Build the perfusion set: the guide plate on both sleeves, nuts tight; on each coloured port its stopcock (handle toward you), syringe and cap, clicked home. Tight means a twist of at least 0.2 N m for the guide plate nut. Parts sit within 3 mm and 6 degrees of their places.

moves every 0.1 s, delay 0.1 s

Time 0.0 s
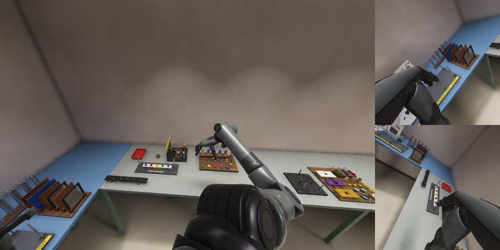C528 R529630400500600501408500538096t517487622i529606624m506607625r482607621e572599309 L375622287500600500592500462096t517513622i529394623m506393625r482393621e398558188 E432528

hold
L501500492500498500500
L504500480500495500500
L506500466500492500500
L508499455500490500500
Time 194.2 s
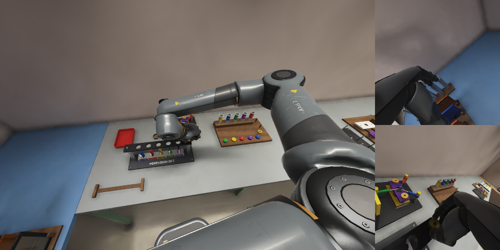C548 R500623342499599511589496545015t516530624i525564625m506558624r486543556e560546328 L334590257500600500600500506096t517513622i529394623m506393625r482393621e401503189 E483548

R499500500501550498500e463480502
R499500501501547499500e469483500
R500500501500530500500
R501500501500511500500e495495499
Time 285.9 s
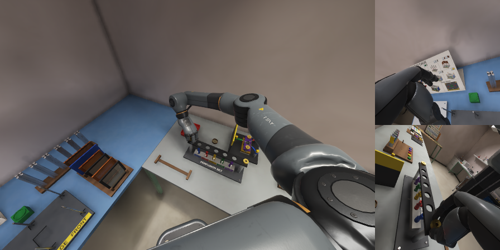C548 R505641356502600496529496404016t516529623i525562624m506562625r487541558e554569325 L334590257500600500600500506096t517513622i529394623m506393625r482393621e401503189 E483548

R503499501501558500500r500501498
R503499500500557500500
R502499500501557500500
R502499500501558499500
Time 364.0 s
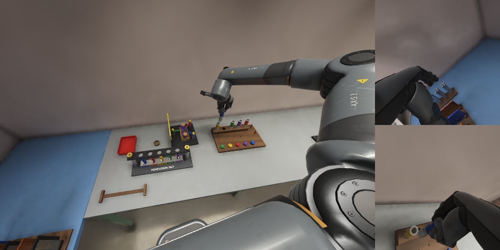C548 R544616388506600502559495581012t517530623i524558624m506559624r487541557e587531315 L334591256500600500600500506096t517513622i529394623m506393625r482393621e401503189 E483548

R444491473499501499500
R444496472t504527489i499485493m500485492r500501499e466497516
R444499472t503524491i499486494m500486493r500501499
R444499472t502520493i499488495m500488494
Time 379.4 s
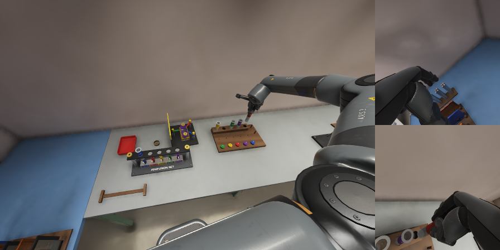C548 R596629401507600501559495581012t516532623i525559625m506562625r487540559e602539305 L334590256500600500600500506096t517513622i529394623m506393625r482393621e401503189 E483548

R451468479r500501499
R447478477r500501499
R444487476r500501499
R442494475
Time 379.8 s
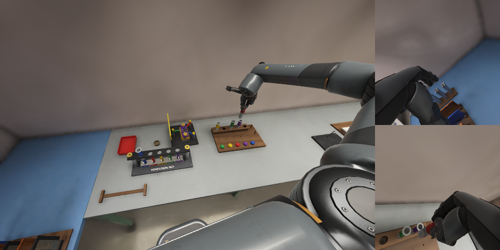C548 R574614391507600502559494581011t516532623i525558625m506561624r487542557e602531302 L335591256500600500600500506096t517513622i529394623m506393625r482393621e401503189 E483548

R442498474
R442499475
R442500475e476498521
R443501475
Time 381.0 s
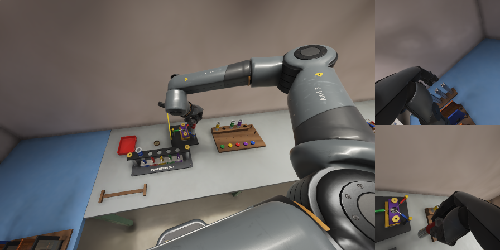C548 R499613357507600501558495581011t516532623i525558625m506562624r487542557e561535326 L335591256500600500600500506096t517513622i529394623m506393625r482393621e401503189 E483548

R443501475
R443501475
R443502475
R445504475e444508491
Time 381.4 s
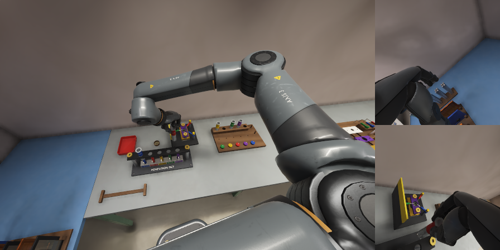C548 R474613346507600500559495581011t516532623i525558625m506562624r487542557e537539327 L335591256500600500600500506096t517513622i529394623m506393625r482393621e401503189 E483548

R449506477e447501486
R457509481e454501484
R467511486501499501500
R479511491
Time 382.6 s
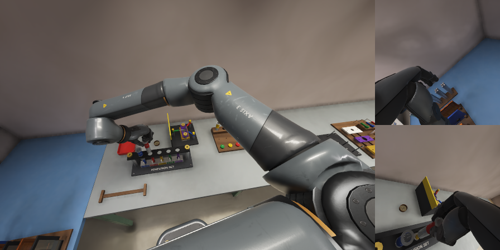C548 R449622335507600502558495581011t517532623i525559625m506561624r486543557e513544319 L335590256500600500600500506096t517513622i529394623m506393625r482393621e401503189 E483548

R500511499
R500510500
R500509500
hold
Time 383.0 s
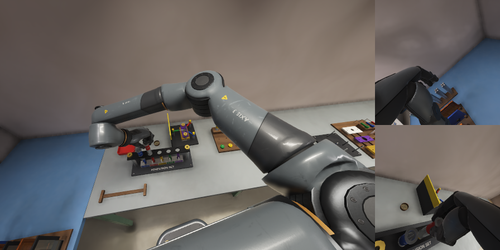C548 R449626335508600502558494581011t517532623i525559625m506561624r486543557e512547318 L335590256500600500600500506096t517513622i529394623m506393625r482393621e401503189 E483548

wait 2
R500500500
R500501500
R501505500
R501510500
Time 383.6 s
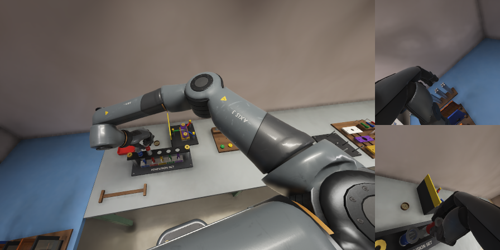C548 R449627335508600502558494581011t517532623i525559625m506561624r486543557e512547318 L335590256500600500600500506096t517513622i529394623m506393625r482393621e401503189 E483548

R501513500
R500513500
R500511500
R500510499
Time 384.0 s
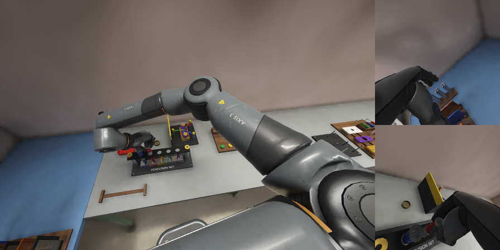C548 R449632335508600502558494581011t517532623i525559625m506561624r486543557e511550317 L335590256500600500600500506096t517513622i529394623m506393625r482393621e401503189 E483548

R501508500
R501507500
hold
R500503500
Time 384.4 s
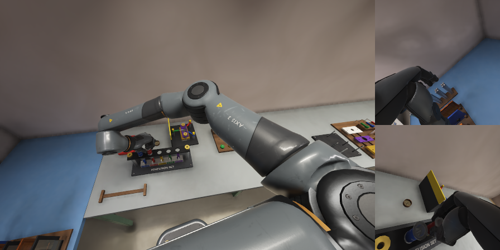C548 R449635335508600502558494581011t517532623i525558625m506561624r486543557e510552317 L335590256500600500600500506096t517513622i529394623m506393625r482393621e401503189 E483548

hold
hold
R501506500
R501509500
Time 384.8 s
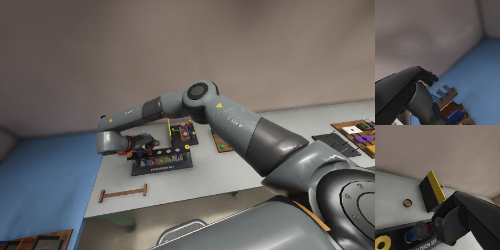C548 R449635335507600503558494581011t517532623i525558625m506561624r486543557e510552317 L335591256500600500600500506096t517513622i529394623m506393625r482393621e401503189 E483548

R501512500
R501514500
R501516500t504534484m500484493
R501517500
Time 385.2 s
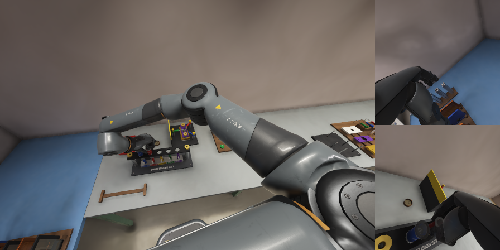C548 R449637336507600503558493581011t517532623i524558625m506561624r486543557e510553317 L334590257500600501600500506096t517513622i529394623m506393625r482393621e401503190 E483548

R501515500
R501513500499500500500
R501509500
R501504500
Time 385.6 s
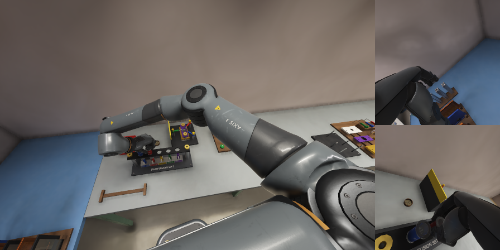C548 R448637336507600503559493581011t516532623i524558625m506562624r486543557e509553317 L334590257500600501600500506096t517513622i529394623m506393625r482393621e401503190 E483548

R500499500
R500495500
R500495500
hold
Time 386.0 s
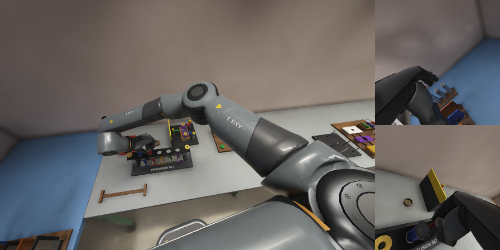C548 R449636335507600502558494581011t516532623i524558625m506562625r486543557e510552316 L335590256500600500600500506096t517513622i529394623m506393625r482393621e401503189 E483548

hold
R500496499
Rt504526490i499486495m500487494
Rt501509497i500495498m500495498
Rt500499500i500500499m500501500
Rt500499500i500501500
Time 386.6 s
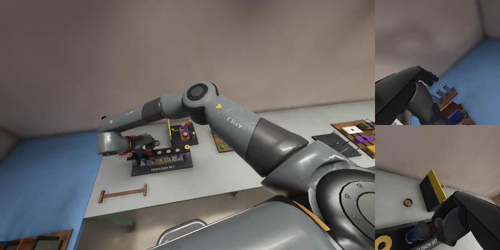C548 R449636335507600502558494581014t516530623i525560625m506563625r486543557e510552316 L335590256500600500600500506096t517513622i529394623m506393625r482393621e401503189 E483548

Rt500499500i500501500m500502500
Rt500499500i500501500m500502500
Rt500496499i501506499m500505499r500499501
Rt501490500i501514499m500511499r500499505
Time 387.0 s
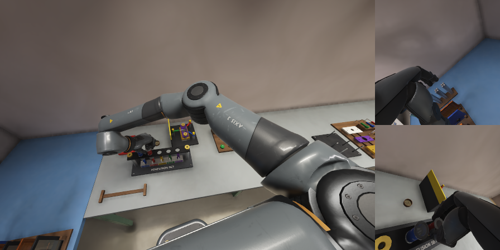C548 R449636335507600502558494581020t516528623i525563625m506567625r486543557e510552317 L335590256500600500600500506096t517513622i529394623m506393625r482393621e401503189 E483548

R501499500t501487500i502516499m500513499r500497507
R503491502t501492500i501510500m500507500r500498507
R509483505t500497500i500503500r500499505
R522482513m500499500
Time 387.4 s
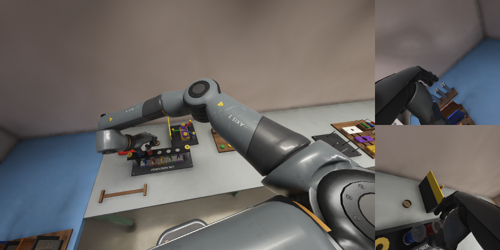C548 R450632336507600502558494581044t517517623i526577624m506577624r487540565e513549318 L335591256500600500600500506096t517513622i529394623m506393625r482393621e401503189 E483548

R536486521m500499500
R547490527r500500501
R553494530
R555497532
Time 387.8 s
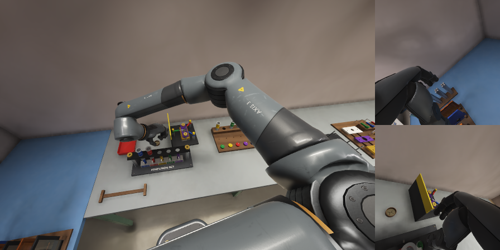C548 R469627347507600503558494581043t517517623i526577624m506576624r487540567e530542325 L335590256500600500600500506096t517513622i529394623m506393625r482393621e401503189 E483548

R554500532499501500500
R554504531e547497505
R553508530499500499500
R553510531
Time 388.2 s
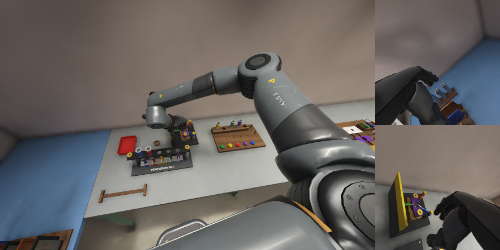C548 R492628361507600502558495581043t517517623i526577624m506576624r487540567e551539328 L335591256500600500600500506096t517513622i529394623m506393625r482393621e401503189 E483548

R554511531
R553509531
R554508531
R554505531500501501500
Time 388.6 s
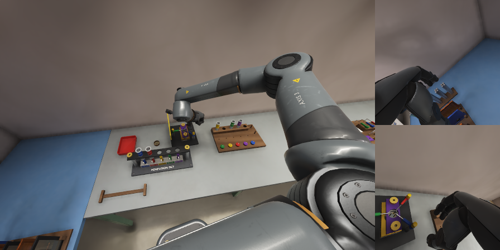C548 R515632375507600502558494581043t517517623i526577624m506576624r487540567e567539326 L335591256500600500600500506096t517513622i529394623m506393625r482393621e401503189 E483548

R554504532
R552506531
R550509529500500500500
R544512525
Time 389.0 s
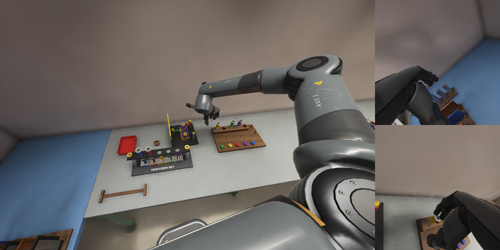C548 R537635388507600501559495581043t517517623i526577624m506576624r487540567e578539322 L334591256500600500600500506096t517513622i529394623m506393625r482393621e401503189 E483548

R535514521500500500500
R523515514
R513514508
R506508503
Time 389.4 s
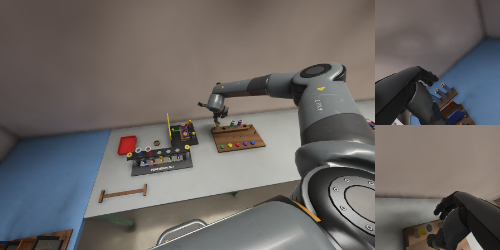C548 R549642395507600501559495581043t517517623i526577624m506576624r487540567e581543321 L334591256500600500600500506096t517513622i529394623m506393625r482393621e401503189 E483548

hold
hold
hold
hold
hold
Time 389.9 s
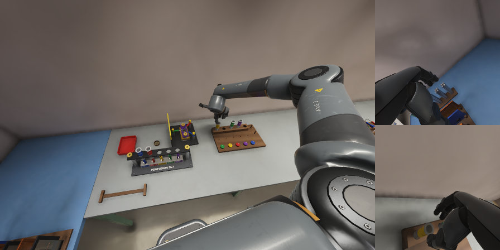C548 R549642395507600501559495581043t517517623i526577624m506576624r487540567e581544321 L334591256500600500600500506096t517513622i529394623m506393625r482393621e401503189 E483548

R498505499
R497509499500499500500
R499508499
R500503500
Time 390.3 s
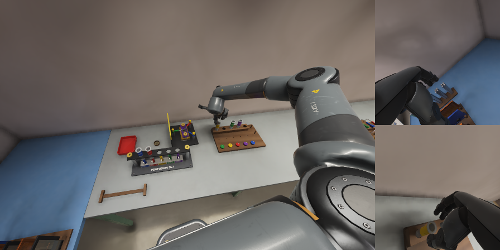C548 R549645395507600501558495581043t517517623i526577624m506576624r487540567e580545321 L335591256500600500600500506096t517513622i529394623m506393625r482393621e401503189 E483548

R500501500
R500503500
R500508500
R500513500
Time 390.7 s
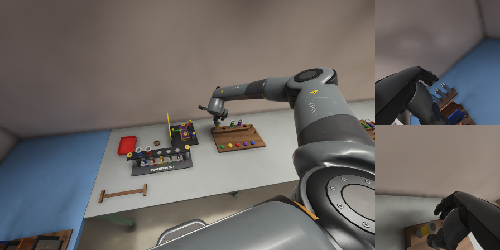C548 R549646395507600501558495581043t517517623i526577624m506576624r487540567e579546322 L335591256500600500600500506096t517513622i529394623m506393625r482393621e401503189 E483548

R500516499
R500515500
R500509500
hold
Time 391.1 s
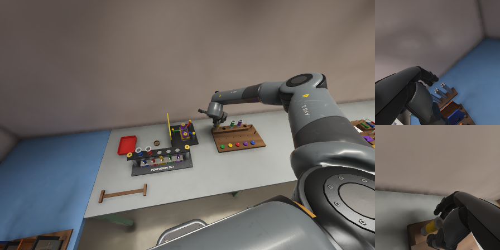C548 R549652395507600501558495581043t517517623i526577624m506576624r487540567e577550322 L335591256500600500600500506096t517513622i529394623m506393625r482393621e401503189 E483548

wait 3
Rt500502500i500498500m500498500
Rt500505500i500496500m500495500
Ri500496500
Rt500504500i500496500m500495500
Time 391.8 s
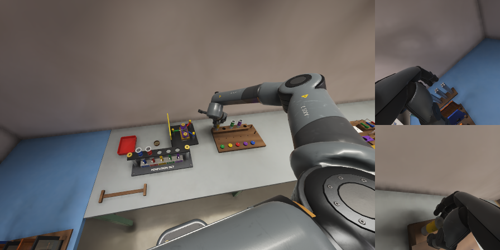C548 R549652395507600501558495581037t517520623i526574624m506573624r487540567e577549322 L335591256500600500600500506096t517513622i529394623m506393625r482393621e401503189 E483548

Rt500503500i500497500m500495500
Rt500503500i500496500m500495500
Rt500503500m500495500
Rt500504500i500497500m500495500
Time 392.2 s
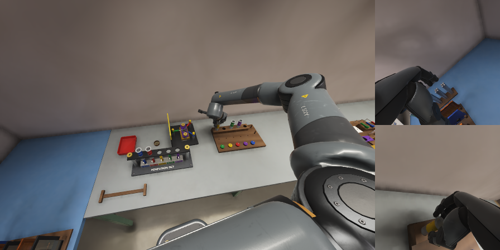C548 R549652395507600501558495581028t517524623i526569624m506567624r487540567e577549323 L335591256500600500600500506096t517513622i529394623m506393625r482393621e401503189 E483548

Rt500504500i500497500m500495500
Rt500504500i500497500m500495500
Rt500504500i500497500m500495500
Rt500499500i500497500m500499500
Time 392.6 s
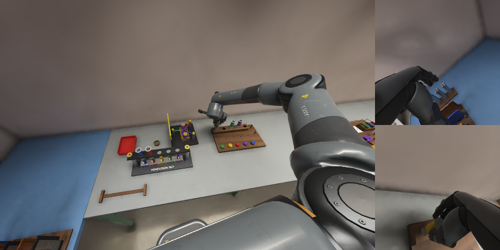C548 R549652395507600501558495581019t517528624i525566624m506562625r487540567e577550323 L335591256500600500600500506096t517513622i529394623m506393625r482393621e401503189 E483548

Ri500497501
Ri500497501m500501500
Ri500495500
Ri499493500
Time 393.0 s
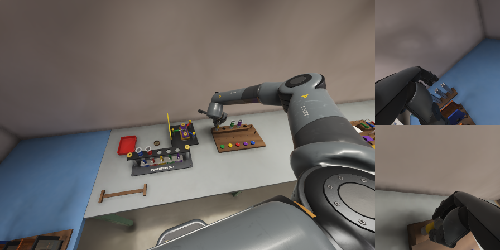C548 R549652395507600501558495581019t517526624i525563625m506561625r487540567e577549323 L335591256500600500600500506096t517513622i529394623m506393625r482393621e401503189 E483548

Ri499494500
Rt501506499i500497499m500497499
Rt501515496i500494497m500493497r500500498
Rt502522493i499491495m500490495r500500497
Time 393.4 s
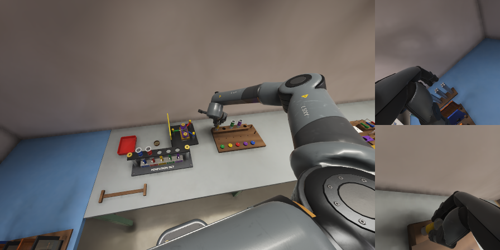C548 R549652395507600501558495581016t517527623i525558625m506561625r487540567e577549323 L335591256500600500600500506096t517513622i529394623m506393625r482393621e401503189 E483548

R500498500t502522493i499489495m500490495r500500497
R500488500t503523492i499488495m500489495r500500497
R499475500r500500497
R497461498r500500497
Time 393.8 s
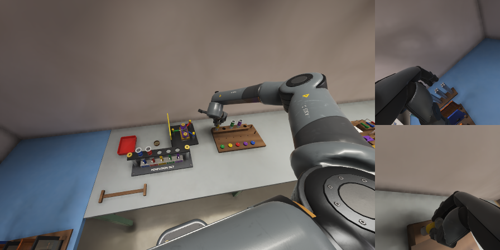C548 R549649395507600501558495581012t516530623i524558624m506560624r487540563e579546322 L335591256500600500600500506096t517513622i529394623m506393625r482393621e401503189 E483548

R494451496r500500497e510471493
R484447490t503524491i499487495m500488494r500500497
R473447483t504527489i499485494m500486493
R463454476t504530488i499484494m500485493r500501498
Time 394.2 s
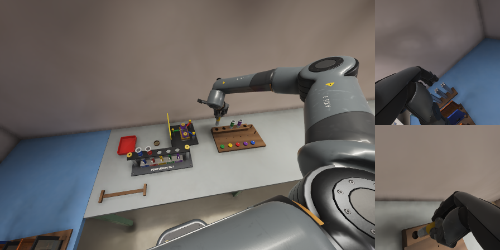C548 R544628392507600502558495581012t516530623i524558624m506560624r487540559e583534318 L334590256500600500600500506096t517513622i529394623m506393625r482393621e401503189 E483548

R455464471t504531487i499483493m500484492
R449475468r500501499
R446485466r500501499
R445494465
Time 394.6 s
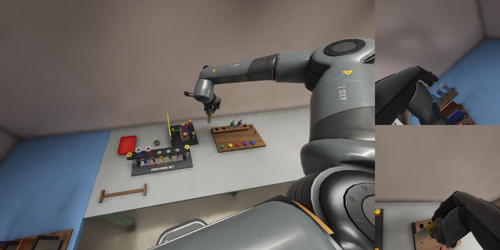C548 R524614379507600502558495581012t516531623i524558624m506560624r487541557e576529320 L334590256500600500600500506096t517513622i529394623m506393625r482393621e401503189 E483548

R445498465t504529489i499484494m500485493r500501499e461498513
R445499464t504525491i499486495m500486494
R445499464t504523492i499487495m500487494
R445501463t504526490i499485493m500486493
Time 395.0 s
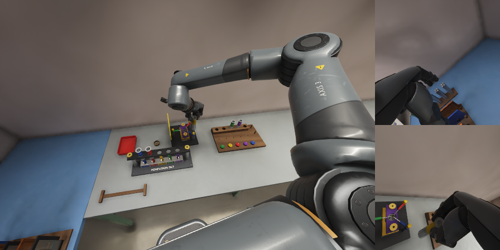C548 R501613363507600501558495581012t516530623i524558625m506560624r486542556e559529325 L335591256500600500600500506096t517513622i529394623m506393625r482393621e401503189 E483548

R445501464500500500500t504530488i499483493m500484492
R446502465t504532486i499483492
R447504466
R453508470500500500500t504531487
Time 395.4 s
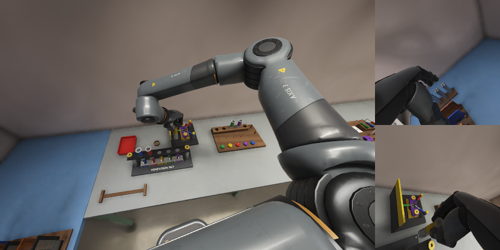C548 R477614347507600501558495581011t516531623i524557624m506560624r486543556e538533326 L335591256500600500600500506096t517513622i529394623m506393625r482393621e401503189 E483548

R461510474
R473511482
R484511489
R493508495t505529488i499485493m500485492
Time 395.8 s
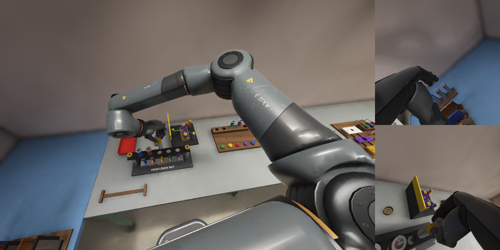C548 R462618338507600501559495581011t516530623i524557624m506560624r486543556e524538323 L335591256500600500600500506096t517513622i529394623m506393625r482393621e401503189 E483548

Rt504522493i499489496m500488495r500501500
hold
hold
R500505501m500488494
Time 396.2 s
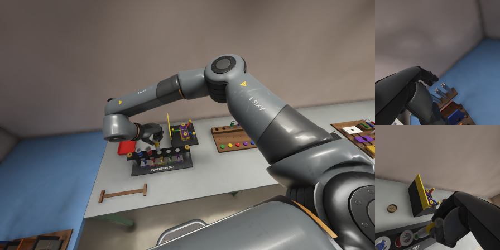C548 R461620337507600501558495581012t517530623i525558625m506560625r486543556e524539323 L334591256500600500600500506096t517513622i529394623m506393625r482393621e401503189 E483548

R500510502499500499500
R500512501
R500511501
R500510500
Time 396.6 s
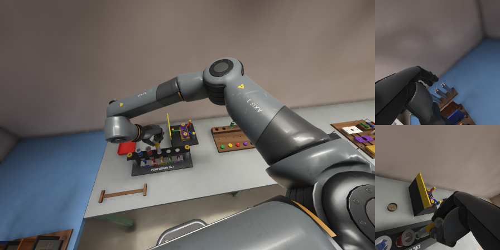C548 R461623337508600500558496581012t517530623i524558625m506560624r486543556e523541323 L335591256500600500600500506096t517513622i529394623m506393625r482393621e401503189 E483548

R500509499
hold
R500501500
hold
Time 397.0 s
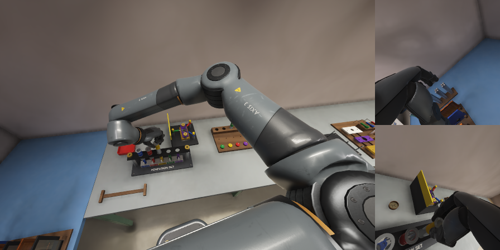C548 R461627337508600500558496581012t517530623i524558625m506560624r486543556e522543323 L335591256500600500600500506096t517513622i529394623m506393625r482393621e401503189 E483548

hold
R500505500
R500511500
R501513500
R501513500
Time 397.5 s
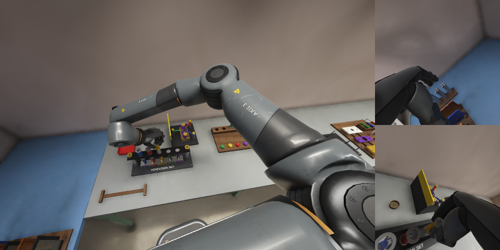C548 R460630337508600500558496581012t517530623i524558625m506560624r486543556e521545323 L335591256500600500600500506096t517513622i529394623m506393625r482393621e401503189 E483548

R500511500
R500509500
R500508500t502522492
R501507500
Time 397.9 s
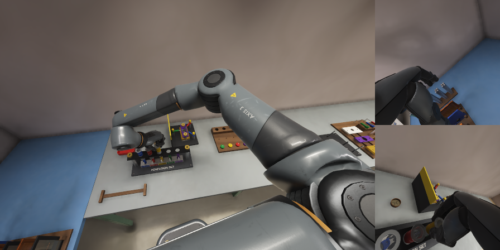C548 R461634337508600500558496581012t517530623i524558625m506560624r486543556e520548322 L335591256500600500600500506096t517513622i529394623m506393625r482393621e401503189 E483548

R501504500
Rt502524492i499487495
Rt503527490i499485494m500486493
Rt503530487i499484493m500484492
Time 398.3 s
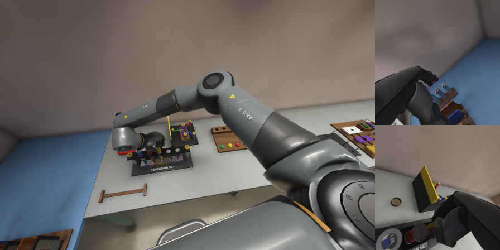C548 R461635337508600500559496581012t516530623i524558624m506560624r486543556e520548322 L334591256500600500600500506096t517513622i529394623m506393625r482393621e401503189 E483548

R500503500t504532486i499483492m500483491
R500506500
R501508499i499484493
R501510499
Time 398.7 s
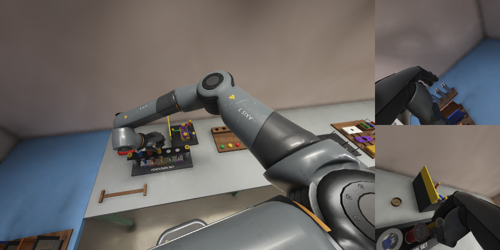C548 R460636337508600500559496581011t516531623i524557624m506560624r486543556e520548322 L335591256500600500600500506096t517513622i529394623m506393625r482393621e401503189 E483548

R501513500
R502516500
R502517500t505532486m500484492
hold
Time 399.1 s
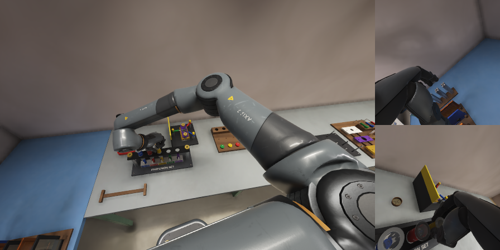C548 R460638338508600500559495581011t516531623i524557624m506560623r486543556e519550323 L334591257500600501600500506096t517513622i529394623m506393625r482393621e401503190 E483548

hold
R501507499
R501502500
R500498500
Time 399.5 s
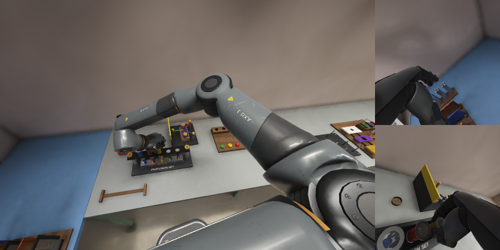C548 R461637338507600500559496581011t516531623i524557624m506560624r486543556e520549322 L335591256500600500600500506096t517513622i529394623m506393625r482393621e401503189 E483548

R500494500
R500494500
R500494500t505529488i499486494m500485493
Rt505532486i499484493m500483492
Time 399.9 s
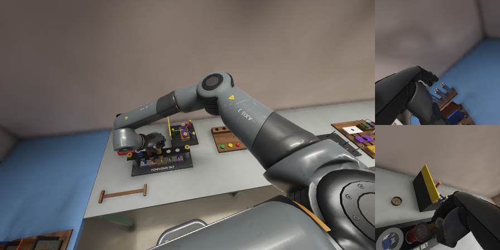C548 R461637337508600499558496581011t516531623i524557624m506561624r486543556e520548322 L335591256500600500600500506096t517513622i529394623m506393625r482393621e401503188 E483548

hold
Rt503525491i499488495m500487494
Rt501509498i500496499m500496498
Rt500499500i500501500m500501500
Rt500499500i500501500m500501500
